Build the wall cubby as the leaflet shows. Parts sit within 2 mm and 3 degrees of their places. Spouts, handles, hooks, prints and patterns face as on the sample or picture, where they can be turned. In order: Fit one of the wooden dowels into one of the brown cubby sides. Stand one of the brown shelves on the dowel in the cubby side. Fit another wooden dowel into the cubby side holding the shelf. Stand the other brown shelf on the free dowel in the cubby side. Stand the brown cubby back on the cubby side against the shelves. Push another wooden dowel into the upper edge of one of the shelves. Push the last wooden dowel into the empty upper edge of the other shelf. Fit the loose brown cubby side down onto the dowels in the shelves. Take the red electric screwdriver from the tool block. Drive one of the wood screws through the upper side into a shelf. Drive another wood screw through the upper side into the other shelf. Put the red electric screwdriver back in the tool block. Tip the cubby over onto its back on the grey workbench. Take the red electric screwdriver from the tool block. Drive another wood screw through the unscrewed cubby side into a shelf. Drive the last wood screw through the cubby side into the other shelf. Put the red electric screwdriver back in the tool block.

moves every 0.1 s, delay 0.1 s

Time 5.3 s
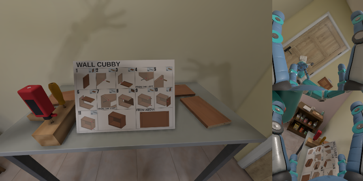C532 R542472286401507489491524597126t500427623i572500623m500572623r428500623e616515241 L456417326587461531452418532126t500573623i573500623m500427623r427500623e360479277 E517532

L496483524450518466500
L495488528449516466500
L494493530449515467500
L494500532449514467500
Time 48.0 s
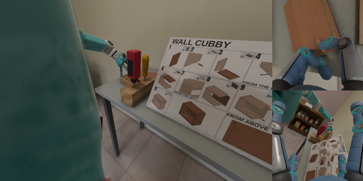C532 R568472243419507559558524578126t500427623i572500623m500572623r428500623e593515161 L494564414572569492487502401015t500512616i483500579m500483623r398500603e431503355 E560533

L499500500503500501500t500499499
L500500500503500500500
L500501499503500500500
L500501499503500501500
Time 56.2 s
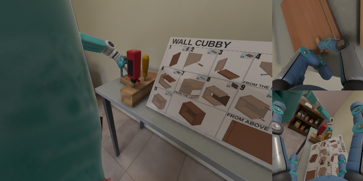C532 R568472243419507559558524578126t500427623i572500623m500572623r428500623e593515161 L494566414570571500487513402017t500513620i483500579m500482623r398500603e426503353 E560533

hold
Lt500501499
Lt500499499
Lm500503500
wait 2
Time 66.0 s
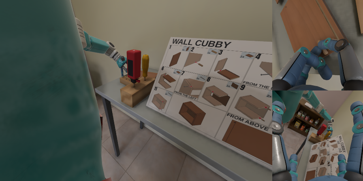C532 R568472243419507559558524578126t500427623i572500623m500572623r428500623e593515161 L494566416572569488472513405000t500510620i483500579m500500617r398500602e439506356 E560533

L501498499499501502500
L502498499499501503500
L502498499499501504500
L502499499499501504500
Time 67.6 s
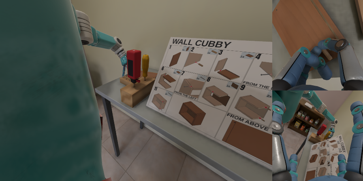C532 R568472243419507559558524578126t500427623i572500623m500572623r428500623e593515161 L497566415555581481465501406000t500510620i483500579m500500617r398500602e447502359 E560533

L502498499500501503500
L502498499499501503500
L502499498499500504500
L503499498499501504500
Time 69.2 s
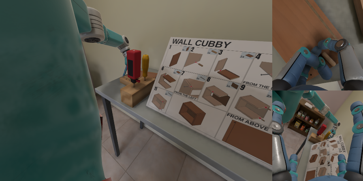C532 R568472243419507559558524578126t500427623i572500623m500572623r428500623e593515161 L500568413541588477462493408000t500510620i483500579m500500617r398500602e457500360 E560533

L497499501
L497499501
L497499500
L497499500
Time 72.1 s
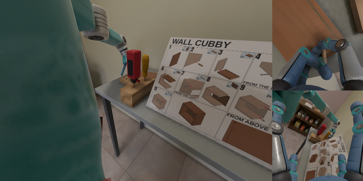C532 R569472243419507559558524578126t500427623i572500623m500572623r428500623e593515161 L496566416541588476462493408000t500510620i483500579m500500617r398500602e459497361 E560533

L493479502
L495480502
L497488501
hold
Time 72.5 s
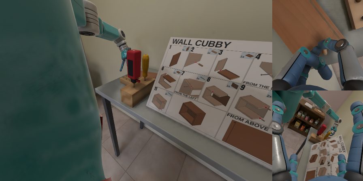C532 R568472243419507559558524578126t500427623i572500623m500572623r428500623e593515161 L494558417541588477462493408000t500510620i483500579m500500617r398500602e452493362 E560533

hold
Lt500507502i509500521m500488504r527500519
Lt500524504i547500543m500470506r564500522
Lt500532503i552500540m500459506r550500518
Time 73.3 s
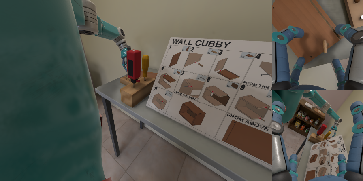C532 R568472243419507559558524578126t500427623i572500623m500572623r428500623e593515161 L494558417541588476462493408106t500561624i556500625m500442625r438500624e452493362 E560533

Lt500514500r489500500
Li512500498m500489498r492500499
Lt500504499m500495499
Lt500495499i496500499m500504499r505500499
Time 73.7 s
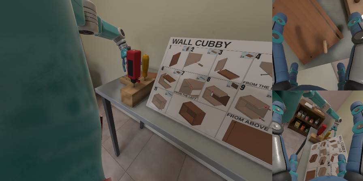C532 R568472243419507559558524578126t500427623i572500623m500572623r428500623e593515161 L494558417541588476462493408126t500571624i571500624m500429624r428500623e452493362 E560533

L499499499500499500500t500489499i489500500m500511500r512500500
L500499499499498500500t500488500m500511500
L500498500t500490499i490500499m500510499r511500499
L500498500500499500500t500493499i490500499m500510499r511500499
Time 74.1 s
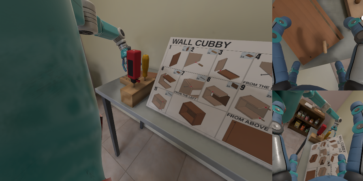C532 R568472243419507559558524578126t500427623i572500623m500572623r428500623e593515161 L494558417542588476464492407102t500557623i558500624m500442623r443500623e452494362 E560533

L499499499500498501500t500495500i490500500m500511500r511500500
Lt500495500i488500500m500512500r513500500
L499498500500499500500t500494500i488500500m500512500r513500500
L500498500499498500500t500493500i489500500m500512500r512500500
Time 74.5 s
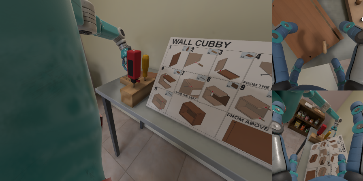C532 R568472243419507559558524578126t500427623i572500623m500572623r428500623e593515161 L494558417541588477465492406085t500552623i547500623m500454623r455500623e451493362 E560533

Lt500492500i488500500m500512500r512500500
L500499499500499500500t500492500i488500500m500512500r512500500
L499499499500499500500t500492500i488500500m500512500r512500500
L499499500499498500500t500488500i487500500m500512500r511500500
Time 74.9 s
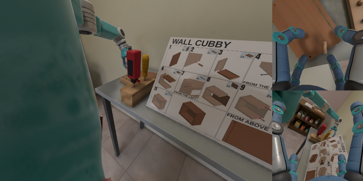C532 R568472243419507559558524578126t500427623i572500623m500572623r428500623e593515161 L494558417542588477468491406062t500542623i534500623m500467623r469500623e450493362 E560533

Lt500488500i494500500m500505500r505500500
L500499499500499501500t500488500i494500500m500505500r505500500
L499499499500498501500t500493500i498500500r501500500
Lt500497498i490500497m500510497r509500497
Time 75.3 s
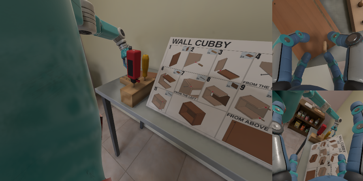C532 R568472243419507559558524578126t500427623i572500623m500572623r428500623e593515161 L494558417542588478471490405040t500528623i526500623m500475623r475500623e450493362 E560533

L500498500500499500500t500496500i498500500m500502500r501500500
L500498500499499500500t500496499i494500498m500505498r505500498
L500499499499498500500t500501501i502500501m500498501r497500501
L500499499t500499500i499500500m500501500r500500501
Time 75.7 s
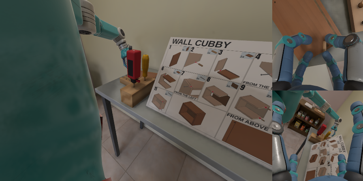C532 R568472243419507559558524578126t500427623i572500623m500572623r428500623e593515161 L494558417542588478472489405033t500525622i521500622m500479622r479500622e450493362 E560533

L499498500500498500500t500495499i493500498m500507498r507500498
Lt500499500i501500500m500499500r499500500
L500499499500499501500t500499501i503500501m500497501r497500501
L500499499499498501500t500501501
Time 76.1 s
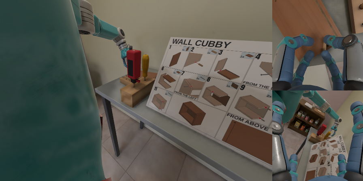C532 R568472243419507559558524578126t500427623i572500623m500572623r428500623e593515161 L495558416542588479475489404032t500524623i521500623m500479622r478500623e449493362 E560533

Lr497500501
L499499500500499500500
L499499500500499500500i501500500
L499499499500498500500
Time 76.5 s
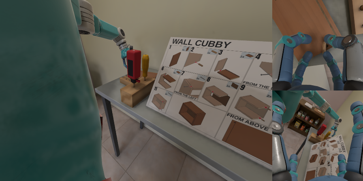C532 R568472243419507559558524578126t500427623i572500623m500572623r428500623e593515161 L494558417542588479477488403034t500524623i523500623m500477623r476500623e449493362 E560533

L500499499499498500500
hold
L500498500500499500500
L499499500500498501500
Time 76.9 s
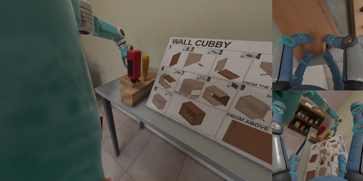C532 R568472243419507559558524578126t500427623i572500623m500572623r428500623e593515161 L494558417542588479479487403034t500524623i524500623m500477623r476500623e448493361 E560533

hold
L500498499499499500500
L500498499499498500500
hold
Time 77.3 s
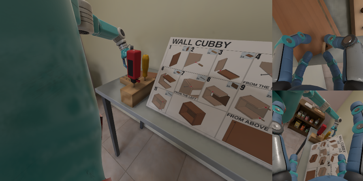C532 R568472243419507559558524578126t500427623i572500623m500572623r428500623e593515161 L495558416542588479481486403034t500524623i524500623m500477623r476500623e448493362 E560533

L499499500500499500500
L500499500500498500500
hold
L499498500500499500500
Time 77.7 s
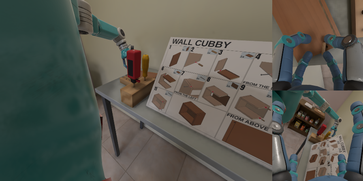C532 R568472243419507559558524578126t500427623i572500623m500572623r428500623e593515161 L495559416542588480483486402034t500524623i524500623m500477623r476500623e447493361 E560533

L499498500499499500500
L500499499499498501500
L500499499
L499498500500499500500
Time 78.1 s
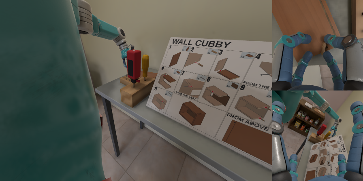C532 R568472243419507559558524578126t500427623i572500623m500572623r428500623e593515161 L495559416542589480486485402034t500524623i524500623m500477623r476500623e447493361 E560533

L499498500500498500500
hold
L500499499499499500500
L500499499499499500500
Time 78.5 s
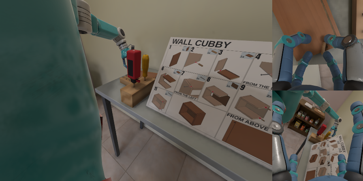C532 R568472243419507559558524578126t500427623i572500623m500572623r428500623e593515161 L495558417542589480488484402034t500524623i524500623m500477623r476500623e447493361 E560533

L500499499500499500500
hold
hold
hold
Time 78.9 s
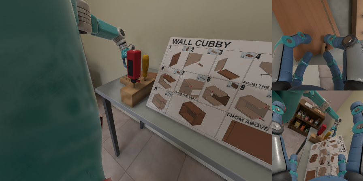C532 R568472243419507559558524578126t500427623i572500623m500572623r428500623e593515161 L495558416542589481489484402034t500524623i524500623m500477623r476500623e446493361 E560533

hold
L499499500500499500500
L499499500499498500500
L500499500499498501500
hold
L500498499500499500500
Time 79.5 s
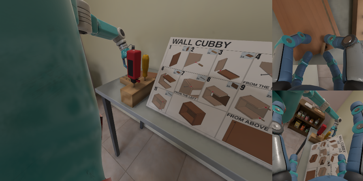C532 R568472243419507559558524578126t500427623i572500623m500572623r428500623e593515161 L495559417542589481491483402034t500524623i524500623m500477623r476500623e447493361 E560533

L499498499500498500500
hold
L500499500499499500500
L500499500499498500500
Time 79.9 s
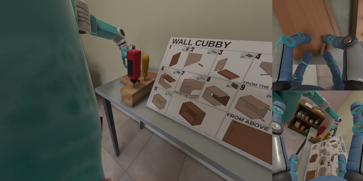C532 R568472243419507559558524578126t500427623i572500623m500572623r428500623e593515161 L495558416542589481493483402034t500524623i524500623m500477623r476500623e446493361 E560533

hold
L499498499500498500500
hold
L500499500500499501500
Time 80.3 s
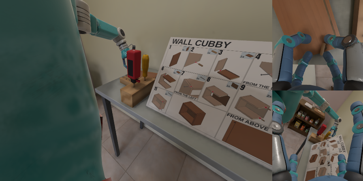C532 R568472243419507559558524578126t500427623i572500623m500572623r428500623e593515161 L495558416542589482496482402034t500524623i524500623m500477623r476500623e445493361 E560533

L500499500499499501500
L500499499499498500500
hold
L499498500500499500500
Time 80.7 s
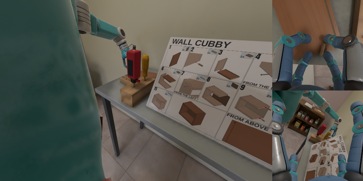C532 R568472243419507559558524578126t500427623i572500623m500572623r428500623e593515161 L495559416542589482498481402034t500524623i524500623m500477623r476500623e445493361 E560533

L500498500500498500500
hold
L499499499499499501500
L499499500499498501500
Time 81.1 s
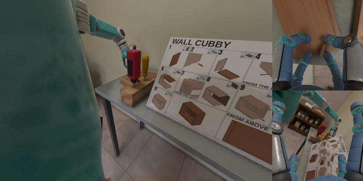C532 R568472243419507559558524578126t500427623i572500623m500572623r428500623e593515161 L495559416542589482500481402034t500524623i524500623m500477623r476500623e445493361 E560533

hold
L500499499500499500500
L500498499500499500500
L499498500500498500500
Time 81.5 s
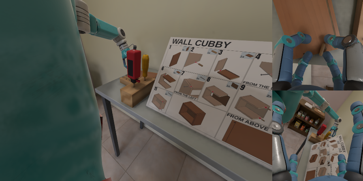C532 R568472243419507559558524578126t500427623i572500623m500572623r428500623e593515161 L495559416542589483502480402034t500524623i524500623m500477623r476500623e445492361 E560533

hold
L499499500499498500500
hold
L500499499500499500500
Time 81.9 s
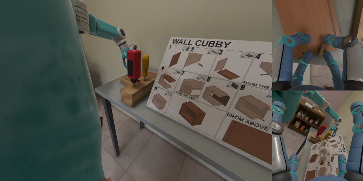C532 R568472243419507559558524578126t500427623i572500623m500572623r428500623e593515161 L495559416542589483505479402034t500524623i524500623m500477623r476500623e445493361 E560533

L500499499500499501500
L499498500499498501500
L500498500
L500499499500499500500
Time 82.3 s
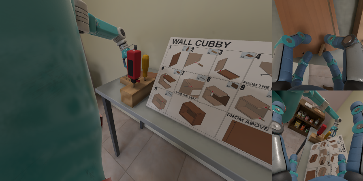C532 R568472243419507559558524578126t500427623i572500623m500572623r428500623e593515161 L495559417542589483507478403034t500524623i524500623m500477623r476500623e445492361 E560533

L500499499500498500500
hold
L499499500499499500500
L499499500499499500500
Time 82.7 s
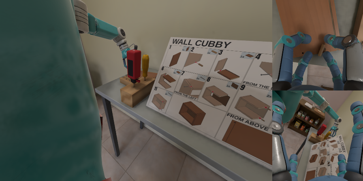C532 R568472243419507559558524578126t500427623i572500623m500572623r428500623e593515161 L495559416542589484509478403034t500524623i524500623m500477623r476500623e444492361 E560533

L500499499500498500500
L500498500500498501500
L499498500
L500499499499499500500
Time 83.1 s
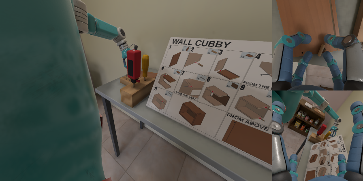C532 R568472243419507559558524578126t500427623i572500623m500572623r428500623e593515161 L496559417541590484512477403034t500524623i524500623m500477623r476500623e444492361 E560533

L500499499499498500500
hold
L499499500500499500500
L499499500500498500500
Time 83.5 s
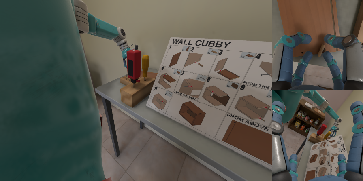C532 R568472243419507559558524578126t500427623i572500623m500572623r428500623e593515161 L496559416542589484514476404034t500524623i524500623m500477623r476500623e444492361 E560533

hold
L499498500500499500500
hold
L500499499
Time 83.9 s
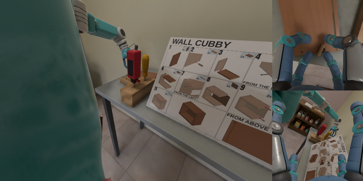C532 R568472243419507559558524578126t500427623i572500623m500572623r428500623e593515161 L495559417542590485516476404034t500524623i524500623m500477623r476500623e444492361 E560533

hold
hold
L500498500500499500500
L500499500499498501500
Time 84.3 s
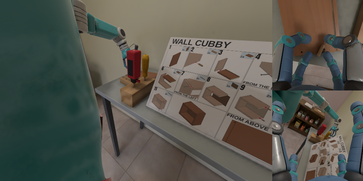C532 R568472243419507559558524578126t500427623i572500623m500572623r428500623e593515161 L496559416542590485516476404034t500524623i524500623m500477623r476500623e443492361 E560533

hold
L500499499500499500500
L499498500500498500500
L499498500
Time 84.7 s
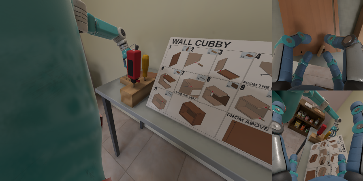C532 R568472243419507559558524578126t500427623i572500623m500572623r428500623e593515161 L496559416541590485519476405034t500524623i524500623m500477623r476500623e443492361 E560533

L500499500499499500500
L500499499499499500500
L500499499500498500500
hold
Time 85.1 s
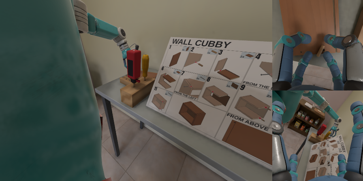C532 R568472243419507559558524578126t500427623i572500623m500572623r428500623e593515161 L496559416542590486521475406034t500524623i524500623m500477623r476500623e443492361 E560533

L499498500500499501500
L500498500499498501500
hold
L499499499499499500500
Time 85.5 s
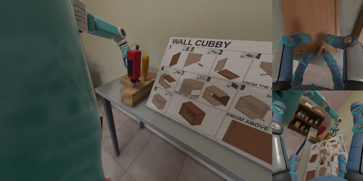C532 R568472243419507559558524578126t500427623i572500623m500572623r428500623e593515161 L496559417541590486523474406034t500524623i524500623m500477623r476500623e443492361 E560533

L499499499500499500500
L500499499500498500500
hold
L500499500499499500500
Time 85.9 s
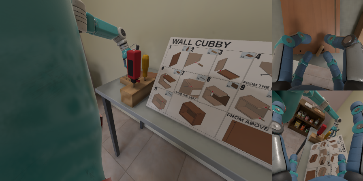C532 R568472243419507559558524578126t500427623i572500623m500572623r428500623e593515161 L496559416541590486525474407034t500524623i524500623m500477623r476500623e443492361 E560533

L500499500499498500500
hold
L499498500500499501500
L499498500500498501500
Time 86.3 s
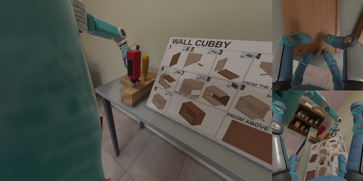C532 R568472243419507559558524578126t500427623i572500623m500572623r428500623e593515161 L496559417541590486528473408034t500524623i524500623m500477623r476500623e443492361 E560533

hold
L499499499499499500500
L500499499499499500500
L500499499500498500500
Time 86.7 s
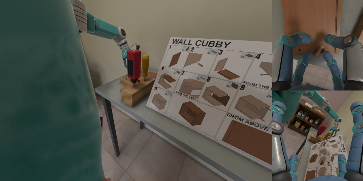C532 R568472243419507559558524578126t500427623i572500623m500572623r428500623e593515161 L496559416541590486530473409034t500524623i524500623m500477623r476500623e443492361 E560533

L500499499500498500500
hold
L499499500500499500500
L499499500500498500500
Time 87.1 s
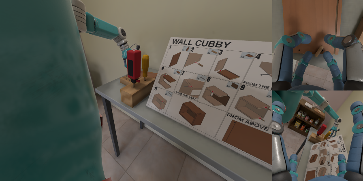C532 R568472243419507559558524578126t500427623i572500623m500572623r428500623e593515161 L496559416541590487532472409034t500524623i524500623m500477623r476500623e442491361 E560533

L499498500499498501500
hold
L500499499500499500500
L500499499500498500500
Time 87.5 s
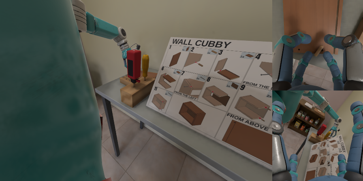C532 R568472243419507559558524578126t500427623i572500623m500572623r428500623e593515161 L496559416541591487534472410034t500524623i524500623m500477623r476500623e442491361 E560533

hold
L499499500499499500500
L500499500499498500500
L500499499
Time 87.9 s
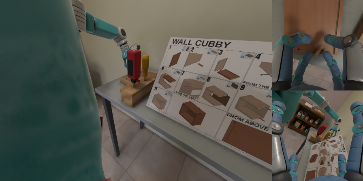C532 R568472243419507559558524578126t500427623i572500623m500572623r428500623e593515161 L496559416541590487536471412034t500524623i524500623m500477623r476500623e442491361 E560533

L499498499500499501500
L499498499500499500500
L500499499500498500500
hold
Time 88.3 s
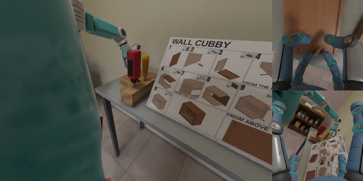C532 R568472243419507559558524578126t500427623i572500623m500572623r428500623e593515161 L496559416540591488539471412034t500524623i524500623m500477623r476500623e441491361 E560533

L499499500499499500500
L499499500499498500500
hold
L500498500500499501500
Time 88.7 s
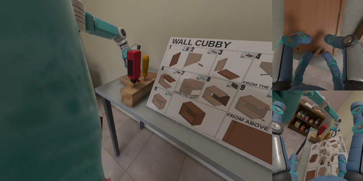C532 R568472243419507559558524578126t500427623i572500623m500572623r428500623e593515161 L496559416541591488540470413034t500524623i524500623m500477623r476500623e441491361 E560533

hold
hold
L499499499
hold
hold
